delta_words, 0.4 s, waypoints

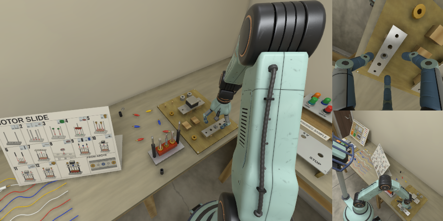R 253 632 500, 0 100 -1, -55 1 83, 72, tips 0 -44 147, 38 22 146, -38 22 146. Base. Camera 697, 0 74 67, 100 0 0

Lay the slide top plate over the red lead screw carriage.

R right 1 down 42 away 1 close 1t500500500i500500500m500500500 B500500500
